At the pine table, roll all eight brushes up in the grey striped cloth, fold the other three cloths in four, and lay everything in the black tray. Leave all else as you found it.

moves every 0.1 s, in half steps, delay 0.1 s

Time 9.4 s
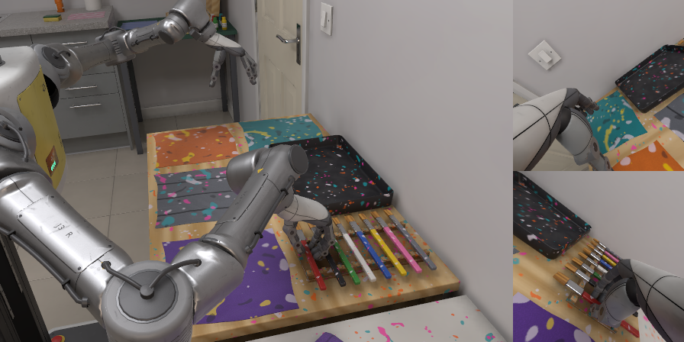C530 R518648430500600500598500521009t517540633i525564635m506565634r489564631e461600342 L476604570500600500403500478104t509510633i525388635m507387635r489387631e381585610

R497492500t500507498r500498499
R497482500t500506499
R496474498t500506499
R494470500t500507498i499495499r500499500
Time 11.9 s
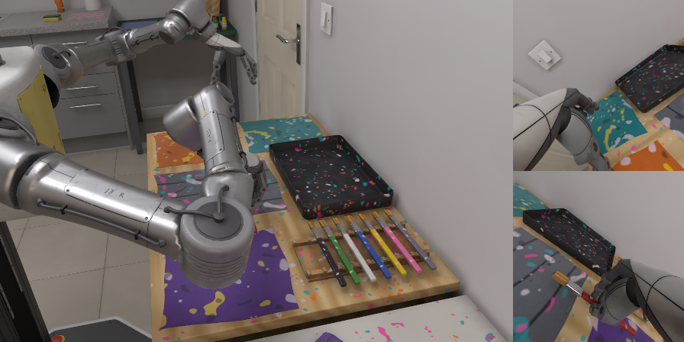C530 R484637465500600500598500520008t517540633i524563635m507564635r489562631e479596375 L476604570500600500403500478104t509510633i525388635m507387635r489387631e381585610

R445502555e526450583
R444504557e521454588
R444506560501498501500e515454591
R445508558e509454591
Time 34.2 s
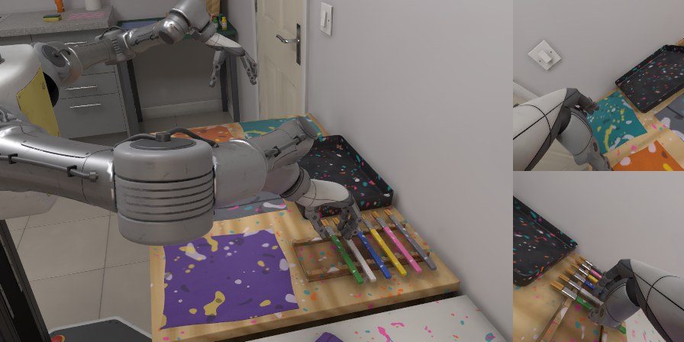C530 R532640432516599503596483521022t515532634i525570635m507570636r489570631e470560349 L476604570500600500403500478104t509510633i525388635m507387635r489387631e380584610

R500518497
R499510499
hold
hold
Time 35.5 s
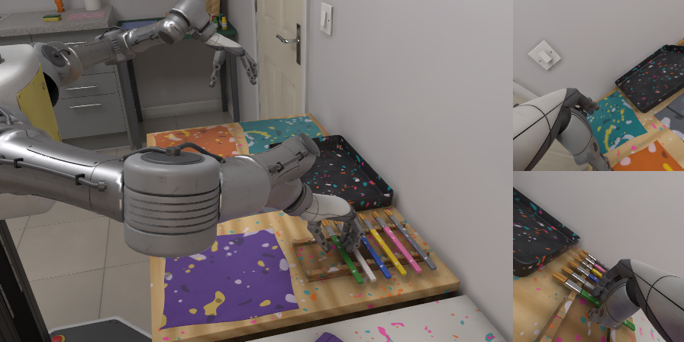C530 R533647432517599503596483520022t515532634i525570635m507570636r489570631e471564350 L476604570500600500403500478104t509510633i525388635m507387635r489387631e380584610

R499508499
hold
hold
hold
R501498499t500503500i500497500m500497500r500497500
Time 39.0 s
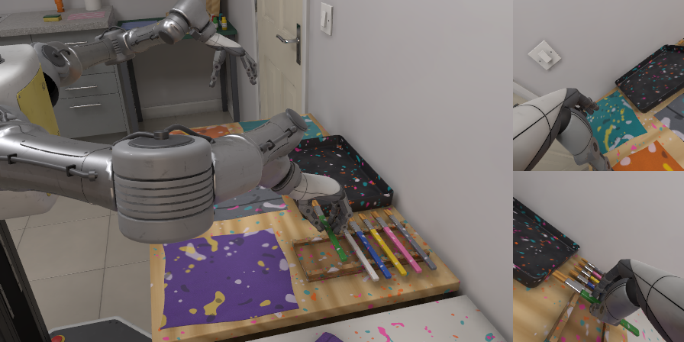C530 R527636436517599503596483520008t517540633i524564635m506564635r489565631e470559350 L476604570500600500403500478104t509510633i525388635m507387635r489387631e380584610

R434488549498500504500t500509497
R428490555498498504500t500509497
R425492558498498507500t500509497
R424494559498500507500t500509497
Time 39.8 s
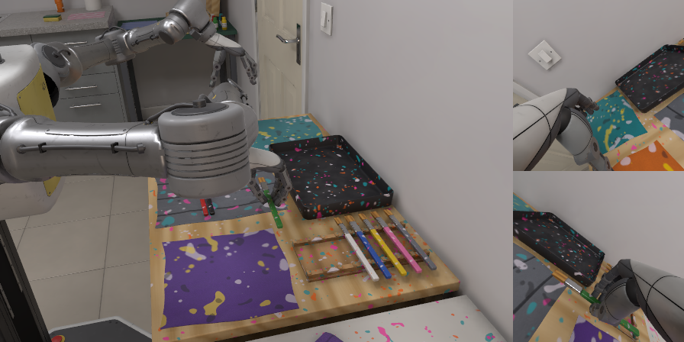C530 R498633459510599502597490522008t517540633i524564635m506564635r489564631e479558368 L476604570500600500403500478104t509510633i525388635m507387635r489387631e381584610

R441502560498500504500t500509497
R441506565498498504500t500510497
R439508569498498507500t500510497
R438510571t500509497
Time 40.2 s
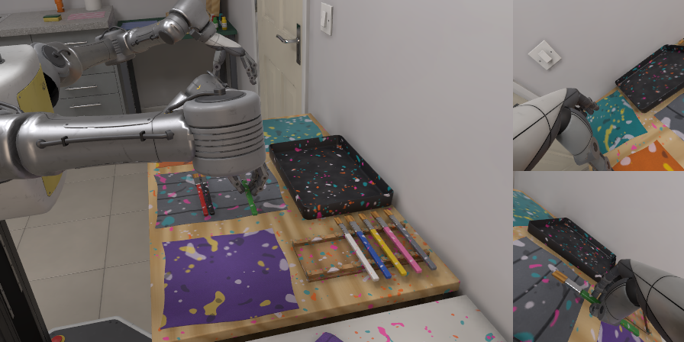C530 R483635474506600500597495522008t517540633i524564635m506564635r489565631e485561390 L476604570500600500403500478104t509510633i525388635m507387635r489387631e381584610

R439510572500500506500t500509497
R442512569500500506500t500509497
R446514565500498506500t500509497
R453514558t500509497
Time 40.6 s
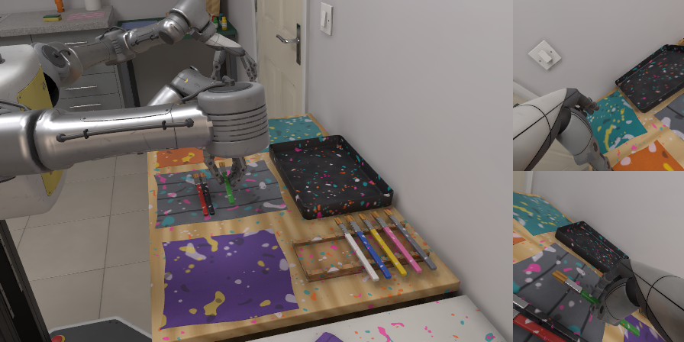C530 R471638489502600500597498523008t517540633i524564635m506564635r489565631e486565410 L476604570500600500403500478104t509510633i525388635m507387635r489387631e381584610

R461514549500498503500t500510497
R469516538t500510497
R478516526t500510497
R486518514t500509497
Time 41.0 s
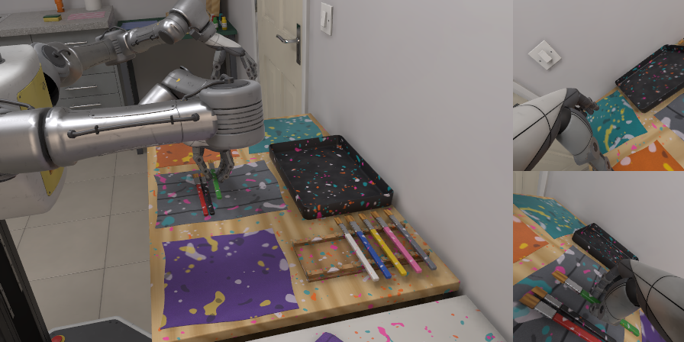C530 R464641498500600499597500523008t517540634i524564635m506564635r489565631e484569421 L476604570500600500403500478104t509510633i525388635m507387635r489387631e381584610

R493520507t500509497
R497522503t500510497
R496520501t500510497
R496516501t500510497
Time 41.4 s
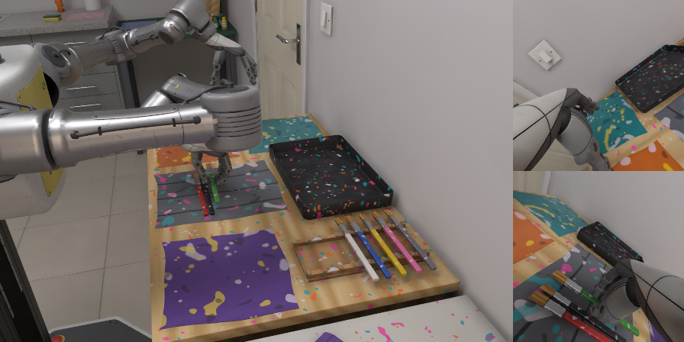C530 R463646499500600499597500523008t517540634i524564635m506564635r489565631e484572424 L476604570500600500403500478104t509510633i525388635m507387635r489387631e381584610

R497512500t500510496
R499506499t500510496
Rt500510496
Rt500509497
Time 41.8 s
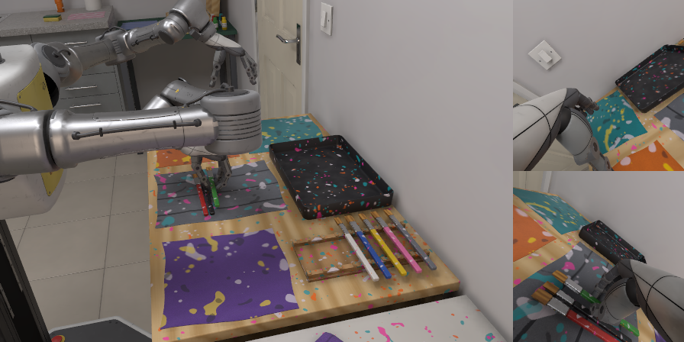C530 R463648499500600499597500523008t517540633i524564635m506564635r489565631e483573424 L476604570500600500403500478104t509510633i525388635m507387635r489387631e381584610

Rt500509497
Rt500509497
Rt500510497
Rt500510497
R499498496t500510497
Rt500510497
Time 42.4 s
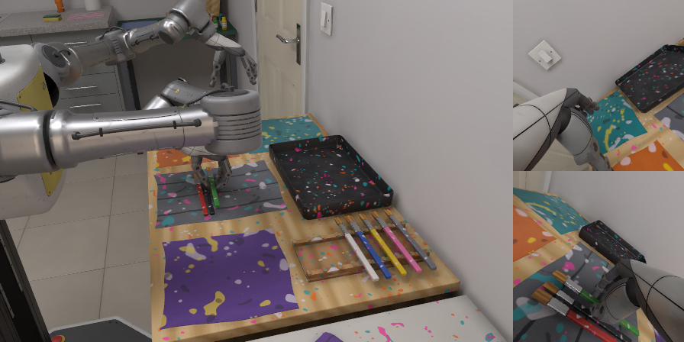C530 R463648499500600499597500523008t517540633i524564635m506564635r489565631e483573424 L476604570500600500403500478104t509510633i525388635m507387635r489387631e381584610

Rt500510497
Rt500510497
Rt500510497
Rt500510497
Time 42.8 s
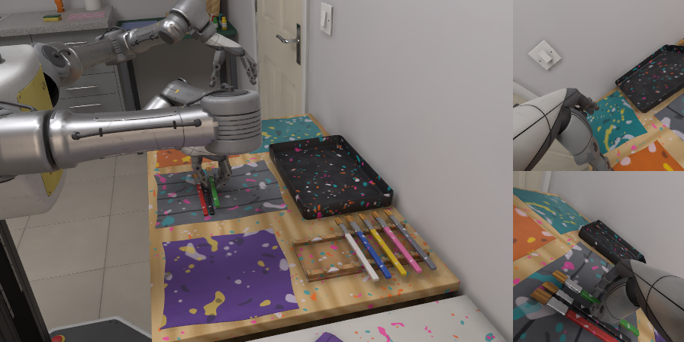C530 R463648499500600499597500523008t517540634i524564635m506564635r489565631e483573424 L476604570500600500403500478104t509510633i525388635m507387635r489387631e381584610

R499500499t500510497
Rt499510496r499500500
R497502497501498501500t499510496
Rt499510496
R497500497500498500500t499510497
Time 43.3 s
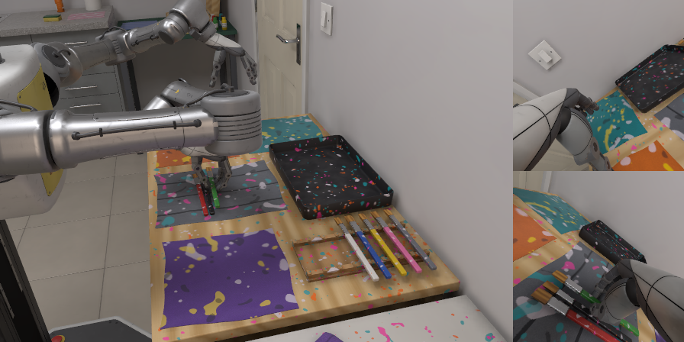C530 R463648499500600500597500524008t517540633i524564635m506564635r488565631e484573423 L476604570500600500403500478104t509510633i525388635m507387635r489387631e381584610

R499500499t499510497r501500500
Rt499510497
Rt499510497
Rt499510497
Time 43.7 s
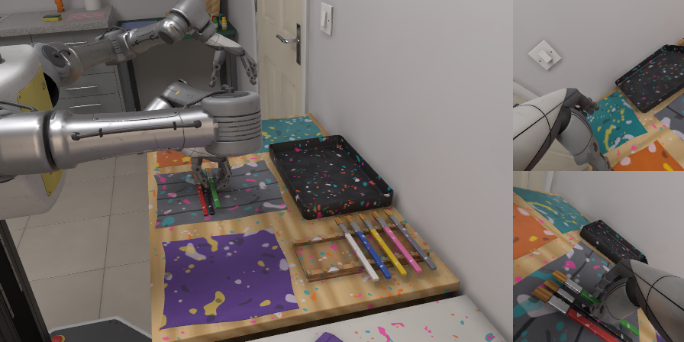C530 R463649499500600499597500525008t517540633i524564635m506564635r489565631e484573423 L476604570500600500403500478104t509510633i525388635m507387635r489387631e381584610

Rt499510497r500498499
Rt500505498i500497499m500499499r500499500
R499496499t500500499i500499500m500499500r500501500
Rt500499500i500501500m500501500
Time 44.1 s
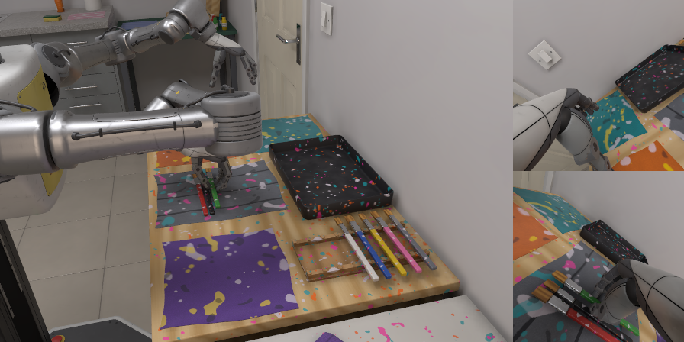C530 R463649499500600500597500525008t517540634i524565635m506564635r489565631e484573423 L476604570500600500403500478104t509510633i525388635m507387635r489387631e381584610

hold
R497498497i500501500m500501500r500501500
Rt500499500i500502500m500502500r500502500
Rt499496500i500504500m500504500r500504500
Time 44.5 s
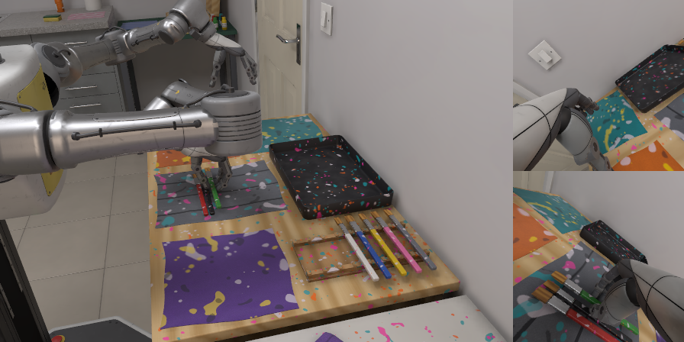C530 R463648499500600500597500525011t517538634i525566635m506566635r489566631e484573423 L476604570500600500403500478104t509510633i525388635m507387635r489387631e381584610

hold
Rt499496500i500502500m500502500
Rt499497500r500501500
hold
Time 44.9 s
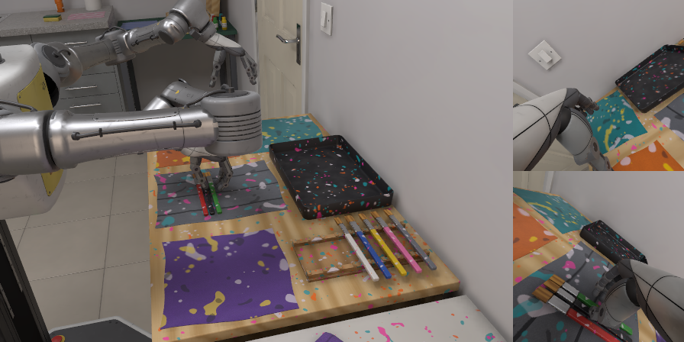C530 R462648499500600500597500525019t516535634i525569635m506569635r489570631e484573423 L476604570500600500403500478104t509510633i525388635m507387635r489387631e381584610

Rt500498500
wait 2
R500492497
R502484496
R502476493
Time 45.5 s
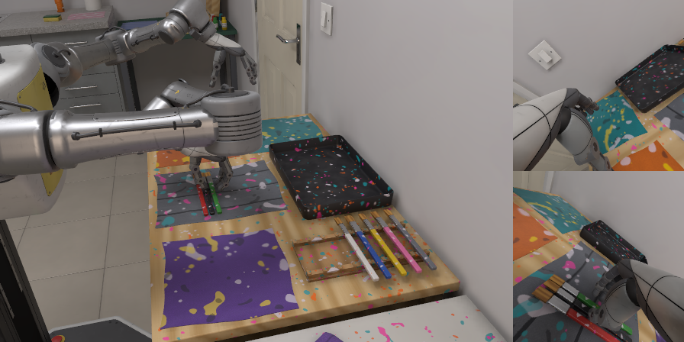C530 R463648499500600500597500525022t516532634i525569635m506569635r489570631e484573423 L476604570500600500403500478104t509510633i525388635m507387635r489387631e381584610

R502474493
R503472492
R506472489
R512476483
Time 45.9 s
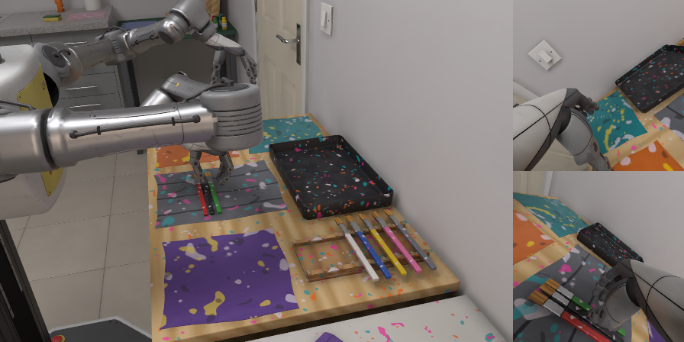C530 R463643498500600500597500525022t516532634i525569635m506569635r489570631e484569421 L476604570500600500403500478104t509510633i525388635m507387635r489387631e381584610

R519480476501500499500
R528482465
R535482456500500497500
R544482447502502496500
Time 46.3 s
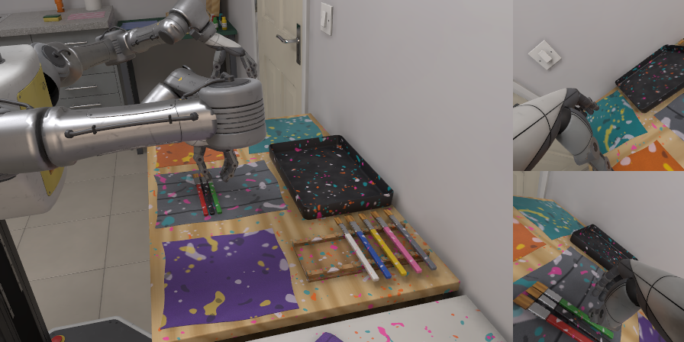C530 R468639494501600500597499525022t516532634i525569635m506569635r489570631e485565415 L476604570500600500403500478104t509510633i525388635m507387635r489387631e381584610

R551484440502502496500
R555486436502502496500
R559486432500502494500
R562486432500502494500
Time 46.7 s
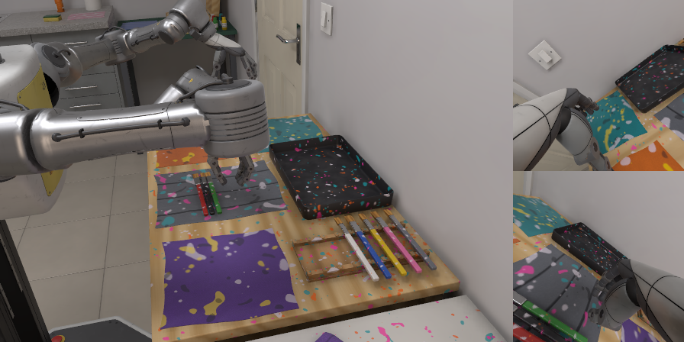C530 R479635482503600501597496524022t516532634i525569635m506569635r489570631e486561399 L476604570500600500403500478104t509510633i525388635m507387635r489387631e381584610

R564488434500502494500
R561492436503502494500
R561494439503502494500
R562498441502502496500
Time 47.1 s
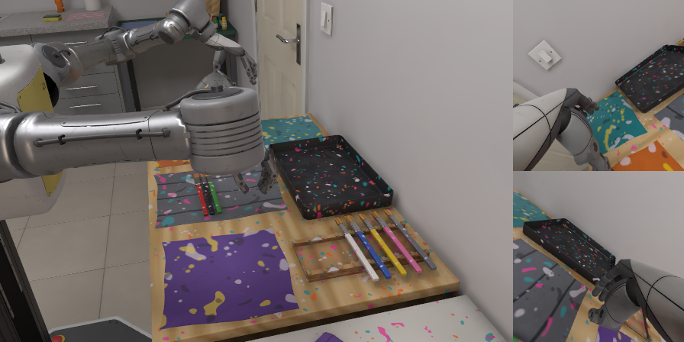C530 R492633469507600502597493523022t516532634i525569635m506569635r489570631e483558381 L476604570500600500403500478104t509510633i525388635m507387635r489387631e380584610

R566500442500502494500
R572502439
R578504439502502493500
R581506437
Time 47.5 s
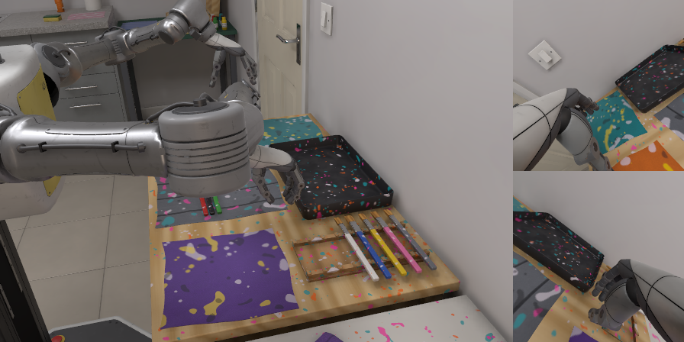C530 R507634457510599502597490522022t516532634i525569635m506569635r489570631e479557367 L476604570500600500403500478104t509510633i525388635m507387635r489387631e380584610

R582506438503500494500
R579508441502500493500
R575510445
R568510452502502496500
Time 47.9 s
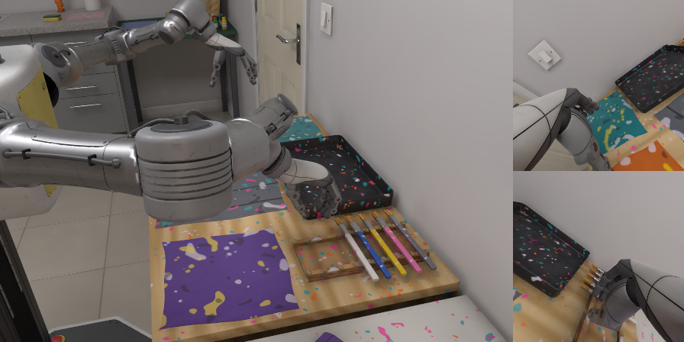C530 R525635444514599503597486521022t515532634i525569635m506569635r489570631e474559357 L476604570500600500403500478104t509510633i525388635m507387635r489387631e380584610

R559510457502502496500
R543512467
R529512478502500496500
R516516488
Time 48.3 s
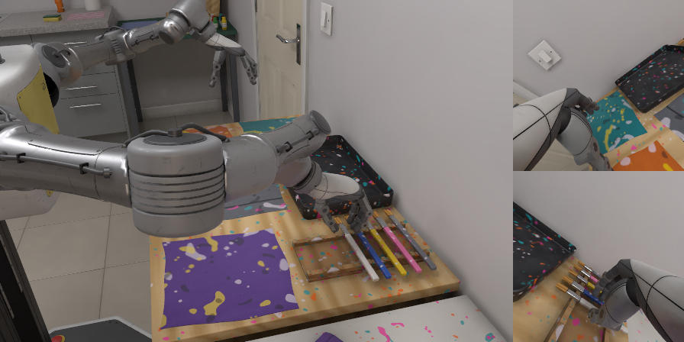C530 R538638436516599503597484520022t515532634i525569635m506569635r489570631e472560353 L476604570500600500403500478104t509510633i525388635m507387635r489387631e380584610

R506522492
R503522494
R502516496
R499508499
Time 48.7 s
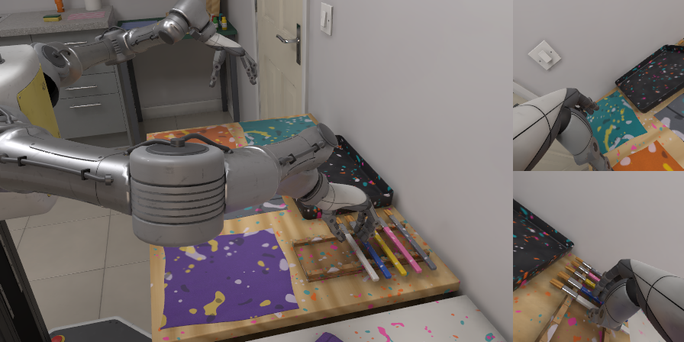C530 R541642434517598504596482520022t516532634i525569635m506569635r489570631e473563353 L476604570500600500403500478104t509510633i525388635m507387635r489387631e380584610

R499502499
hold
hold
R497500500
R497504500
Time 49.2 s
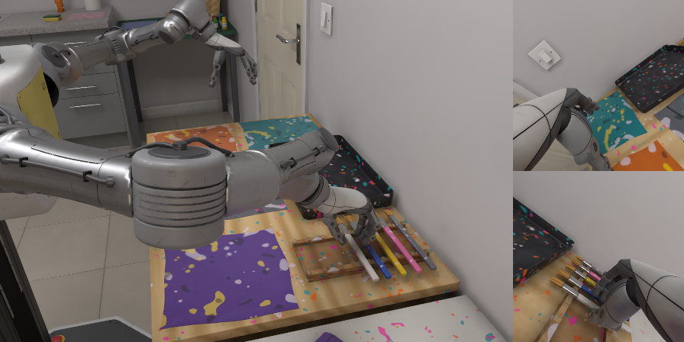C530 R541644434517598504596482520022t515532634i525569635m506569635r489570631e473564353 L476604570500600500403500478104t509510633i525388635m507387635r489387631e380584610

R497508500
R499508499
R499508499
R496510498
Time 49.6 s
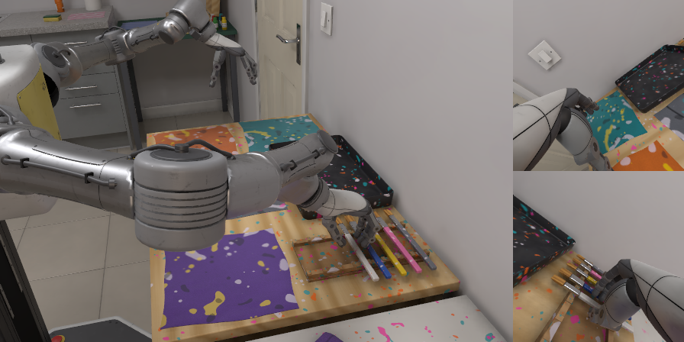C530 R541646434517598504596482520022t515532634i525569635m506569635r489570631e473565353 L476604570500600500403500478104t509510633i525388635m507387635r489387631e380584610

R496510498499500501500
R497510500
R497510500
R499506499
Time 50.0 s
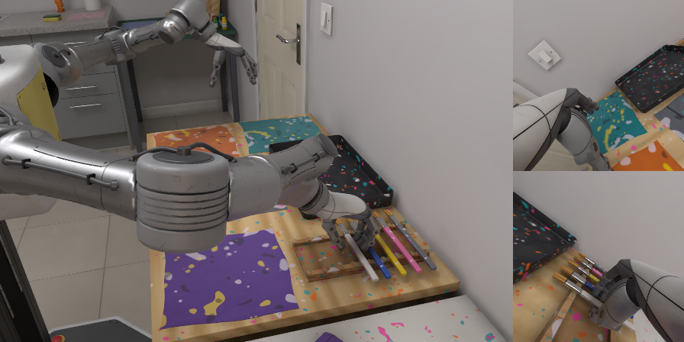C530 R541648434517599503596483520022t515532634i525570635m506570635r489570631e473566354 L476604570500600500403500478104t509510633i525388635m507387635r489387631e380584610

R499502499
hold
Rm500501500
Ri500499500m500499500r500498500
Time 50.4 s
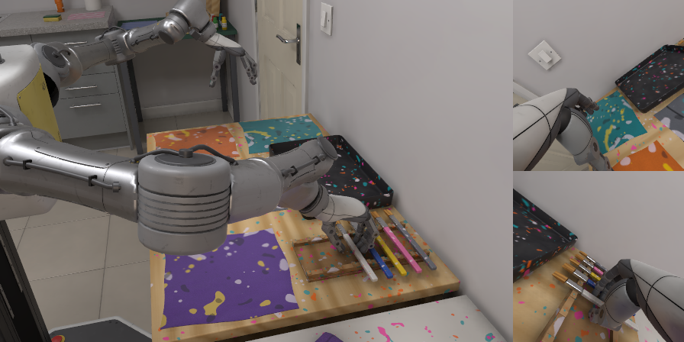C530 R541649434517599503596483520022t516532634i525570635m506569635r489570631e474567354 L476604570500600500403500478104t509510633i525388635m507387635r489387631e380584610

R500498500i500501500m500500501r500497500
R501498499t500504500i500498500m500499500r500495500
R504496499501500499500t501509498i500496499m500498499
Rt501511498i500494499m500497499r500497500
R501498499t500509498i499495499m500497499
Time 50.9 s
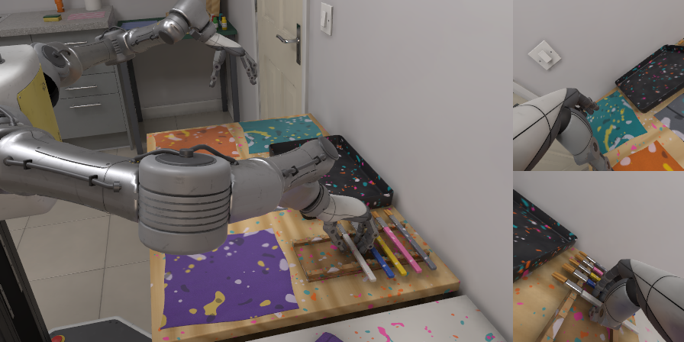C530 R541649434517599504596483520017t516535634i525568635m506568635r489566631e474567354 L476604570500600500403500478104t509510633i525388635m507387635r489387631e380584610

Rt499494502i500503501m500498501r500497500
Rm500497501r500499500
Rm500496501
Rm500495500
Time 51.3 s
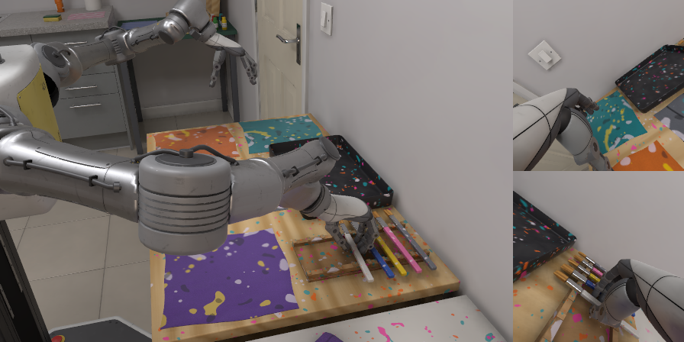C530 R542649434517598504596482520015t516536634i524568635m506565635r489563631e474567354 L476604570500600500403500478104t509510633i525388635m507387635r489387631e380584610

Rt500499500m500494500
Rm500494500
Rm500494500
Rt501505499i500498500m500499499r500499500
